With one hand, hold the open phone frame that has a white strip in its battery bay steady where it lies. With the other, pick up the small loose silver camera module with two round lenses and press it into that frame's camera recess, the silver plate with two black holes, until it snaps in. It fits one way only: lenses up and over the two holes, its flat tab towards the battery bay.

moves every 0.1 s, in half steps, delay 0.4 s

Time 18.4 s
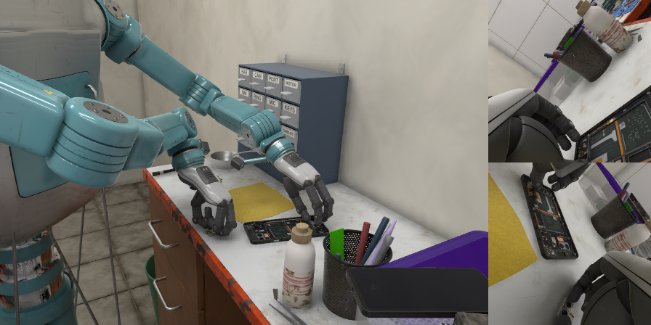C520 R486599416492599491576500435010t518528607i518564608m506543568e454537367 L537593423532593481448534579023t515473624i521435625m504435625e471548512

R501480488548550489500e488512442 Lt500503500
R502480489545556489500m500501499e494502448 L501508503
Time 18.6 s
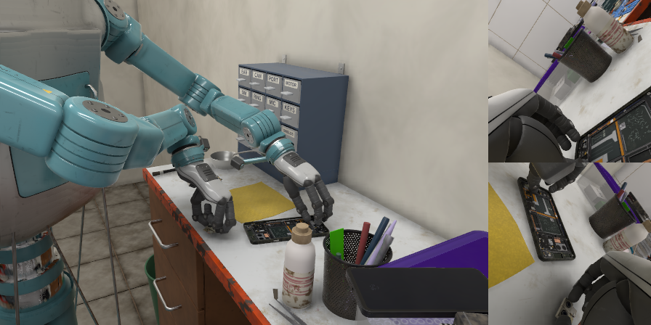C520 R486597416493600494575501434010t518528607i518564608m506543566e454536366 L537592423532593481448534579023t515473625i521435625m504435625e471548512

R504478491539562495500e503486463
R506478492532566502500e512474479
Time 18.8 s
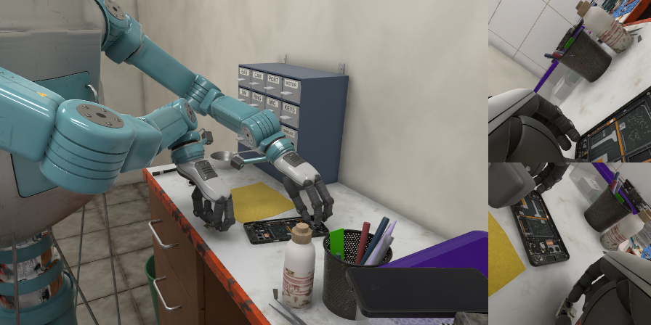C520 R486595416494600502570506429010t518528607i518564608m506543565e454537363 L537592423532593481448534579023t515472625i521435625m504435625e471548512

R508480491523568515500e518462495
R509482494520568525500e520458506
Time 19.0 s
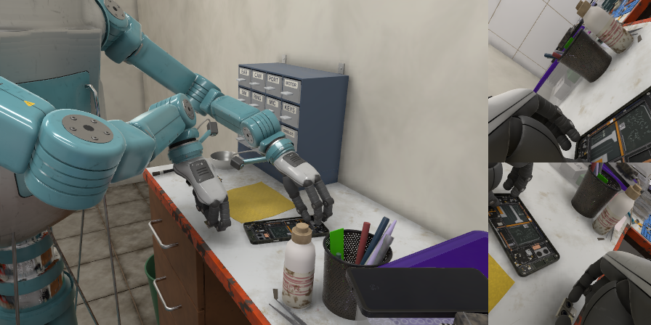C520 R487592415502597524553519417010t518528607i518564608m506543564e453538356 L537592423532593481448534579023t515472625i521435625m504435625e471548512

R513482494515566532500e518454509
R513486494516564534500e513464509
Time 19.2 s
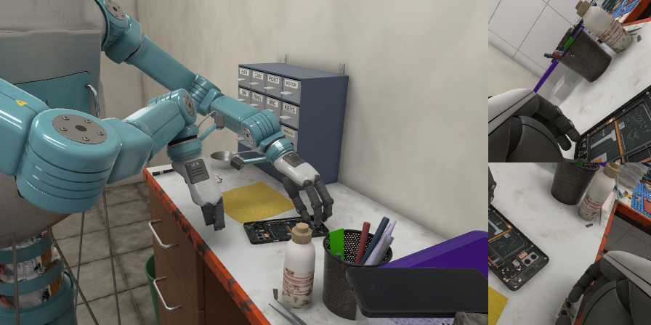C520 R487591415509594534539528412011t518528607i518564608m506544563e453537352 L537593423532593481448534579022t515472624i521435625m504435625e471548512

R514488493517564535500e509474504
R516490494519564537500e507480500
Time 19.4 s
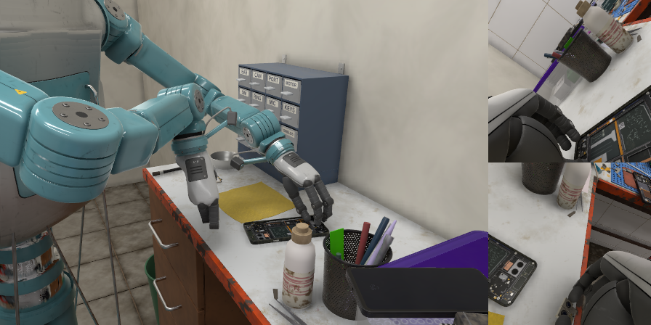C520 R488588414514590541508540409011t518528607i518564608m506544563e455534351 L537593423532593481448534579022t515472624i521435625m504435625e471548512

R516492494520564535500e503486495
R517494497521564530500
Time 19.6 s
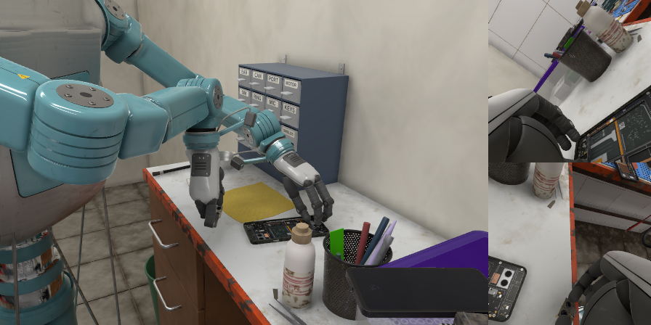C520 R490586413514590542481544412011t518528607i518564608m506544563e456529352 L537592423532593481448534579022t515472624i521435625m504435625e471548512

R518496495521566526500
R519498496518568524500
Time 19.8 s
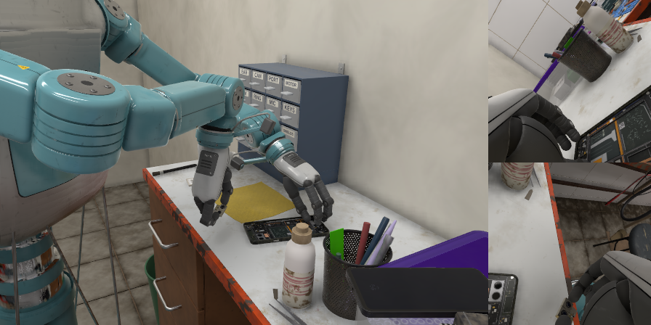C520 R491585412513588545455546423011t518528607i518564608m506544563e458526352 L537593423532593481448534579022t515472624i521435625m504435625e471548512

R521500497514570519500
R522504500511570517500
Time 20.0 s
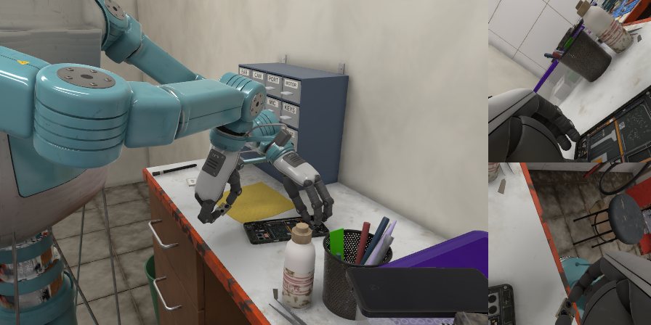C520 R493584412512587548438544436011t518528607i518564608m506544563e458524352 L537593423532593481448534579022t515472624i521435625m504435625e471548512

R523506501504572515500
R526506505500572514500
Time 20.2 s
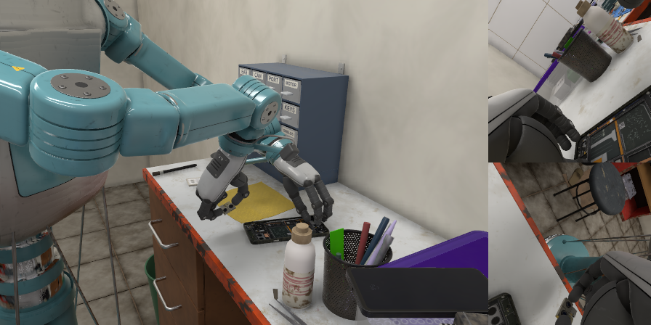C520 R495583412516584551420542457011t518528607i518564608m506544563e457526351 L537593423532593481448534579022t515472624i521435625m504435625e471548512

R526510508495572516500 L501508503
R527514506491572518500
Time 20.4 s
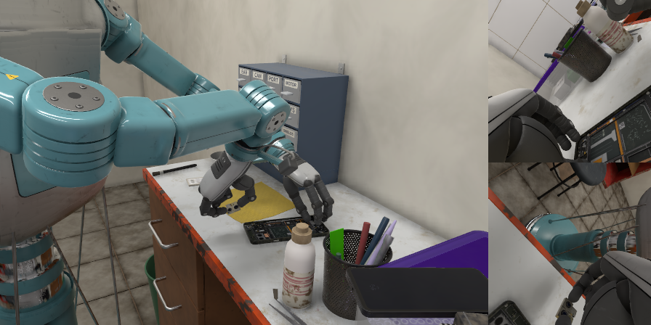C520 R498583412525583550407536488011t518528607i518564608m506544563e456528349 L537593423532593481448534579022t515472624i521435625m504435625e471548512

R526514508491572521500
R525516509492572523500
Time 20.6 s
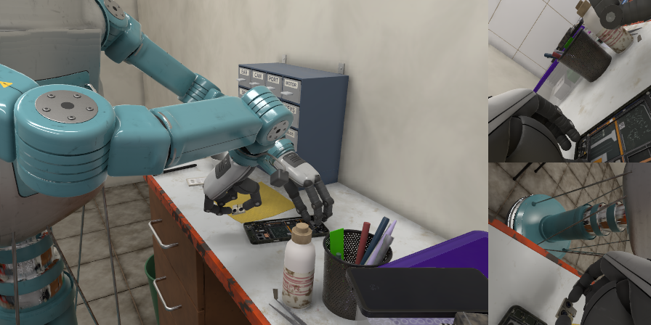C520 R501584412533584543406530514011t518528607i518564608m506544563e455530347 L537593423532593481448534579022t515472624i521435625m504435625e471548512

R523520508492570526500
R520524506494568527500
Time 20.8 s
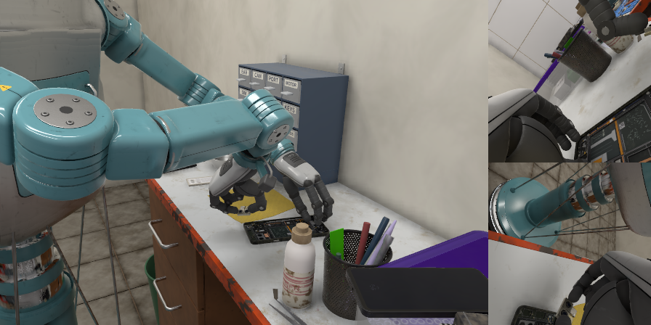C520 R504585412538587531411525538011t518528607i518564608m506544563e455531347 L537593423532593481448534579022t515472624i521435625m504435625e471548512

R517524507497562527500e507488514
R515522503499556523500e507484507
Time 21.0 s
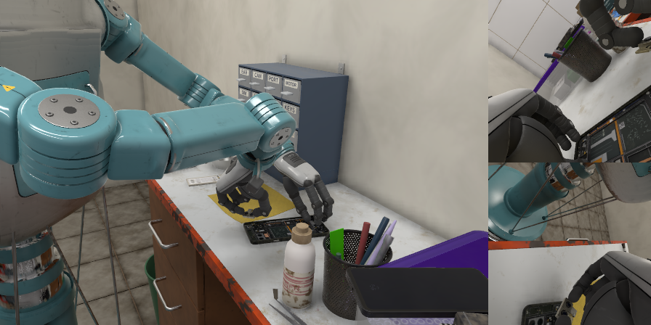C520 R506587412537591518422520559011t518528607i518564608m506544563e455531348 L537593423532593481448534579022t515472624i521435625m504435625e471548512

R513518502502548518500e503496502
R507518500503536514500
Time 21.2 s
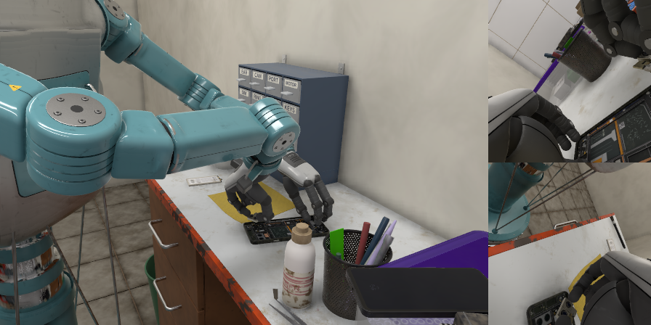C520 R508589413531595507438515577011t518528607i518564608m506544563e455531351 L537593423532593481448534579022t515472624i521435625m504435625e471548512

R503520499502520508500
R503518499
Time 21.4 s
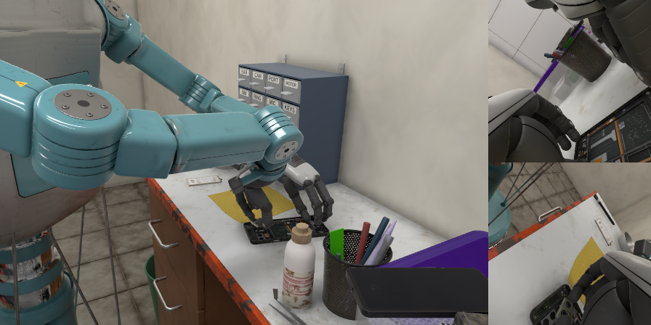C520 R510592413522597500456510589011t518528607i518564608m506544563e456531353 L537593423532593481448534579022t515472624i521435625m504435625e471548512

R502512501
L499506502
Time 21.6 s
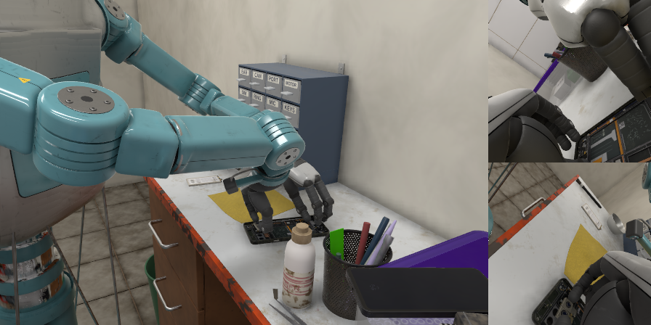C520 R511594413516599498470507595011t518528607i518564608m506544563e456530354 L537593423532593481448534579022t515472624i521435625m504435625e471548512

hold
L501508503
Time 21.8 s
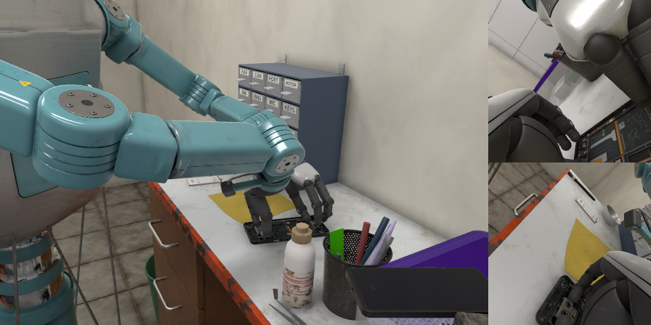C520 R511596413513599497476506597011t518528607i518564608m506544563e456531354 L537593423532593481448534579022t515472624i521435625m504435625e471548512

hold
hold
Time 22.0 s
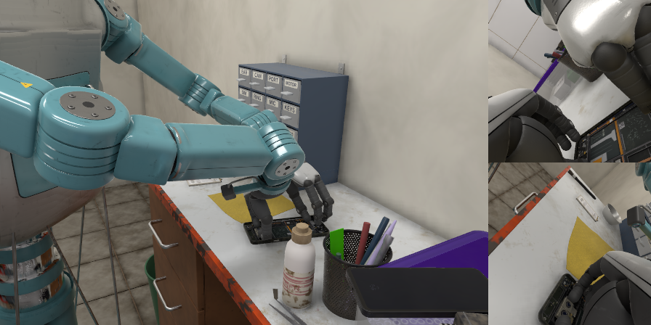C520 R511597413513599497476506597011t518528607i518564608m506544563e456531355 L537593423532593481448534579022t515472624i521435625m504435625e471548512

R504502498
R505504496500498500500
R504506498 Lt501504501
R500506500t498505497
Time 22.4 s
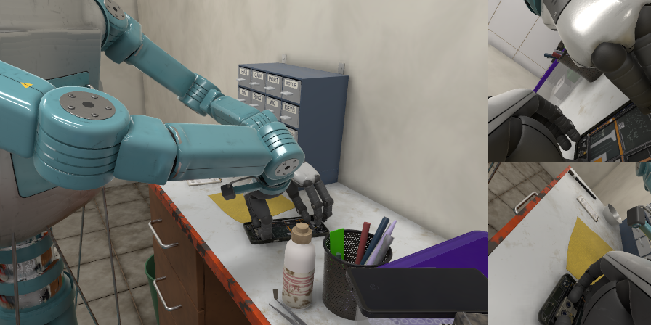C520 R511597413513599497476506597011t518528607i518564608m506544563e456532355 L537593423532593481448534579022t515472624i521435625m504435625e471548512

R500506500
R501506498
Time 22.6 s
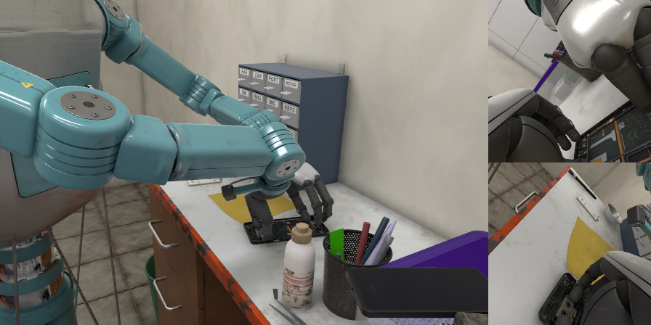C520 R511597413513599497475506597011t518528607i518564608m506544563e456531355 L537593423532593481448534579022t515472624i521435625m504435625e471548512

hold
R500504500
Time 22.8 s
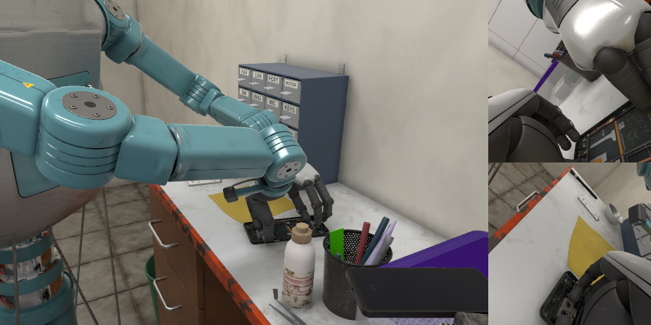C520 R511597412513599497475506597011t518528607i518564608m506544563e456532356 L537593423532593481448534579022t515472624i521435625m504435625e471548512

hold
hold
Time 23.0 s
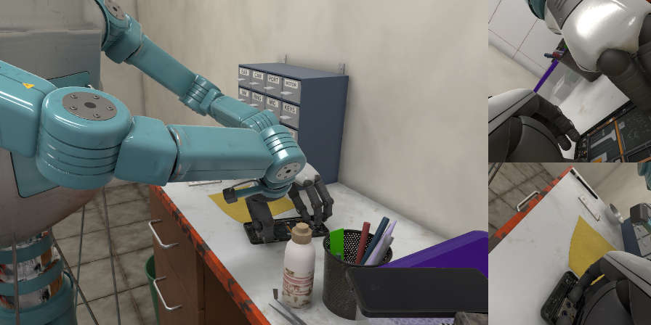C520 R511598412513599497475506597011t517528607i518564608m506544563e456532356 L537593423532593481448534579022t515472624i521435625m504435625e471548512

R502502501t500502499i501496499
R502500501t501500500i500499500
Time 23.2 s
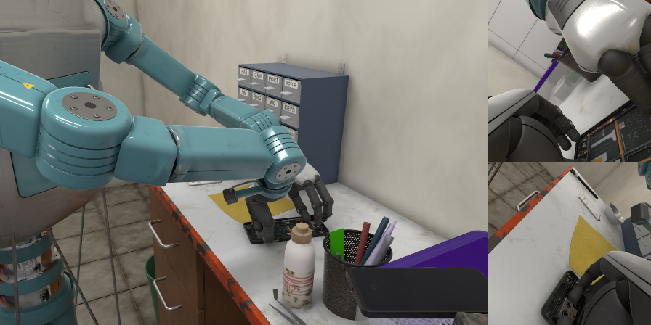C520 R511598412513599497475506597011t516528607i518564608m506544563e456532356 L537593423532593481448534579022t515472624i521435625m504435625e471548512

Rt500499500i500501500
R500500500t499498500i499502500
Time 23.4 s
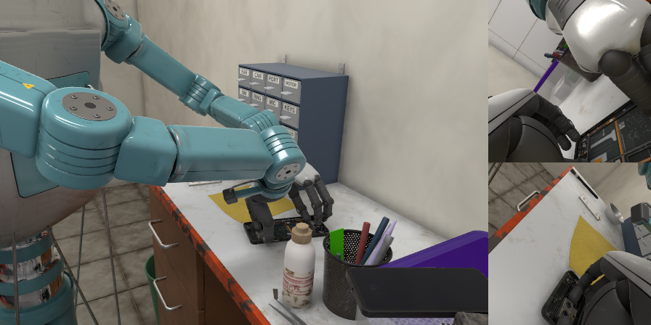C520 R511598412513599497475506597011t516528607i518564608m506544563e456532356 L537593423532593481448534579022t515472624i521435625m504435625e471548512

Rt499497500i499503500
Rt499496500i499505500m500500501
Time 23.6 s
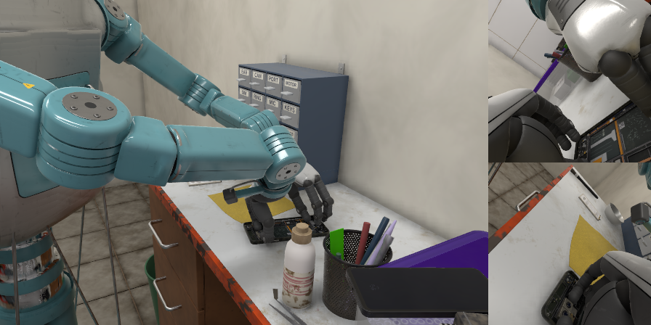C520 R511598412513599497475506597011t516528607i518564608m506544563e456532356 L537593423532593481448534579022t515472624i521435625m504435625e471548512

Rt501498500m500499505
Rm500500506
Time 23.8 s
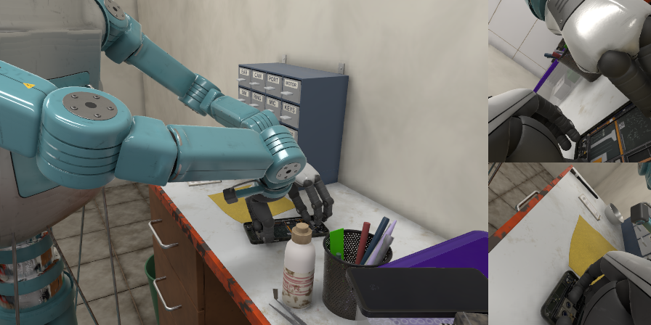C520 R511598413513599497475506597011t517528607i518565608m506544563e456532356 L537593423532593481448534579022t515472624i521435625m504435625e471548512

Ri500500499m500500506
Rm500500506
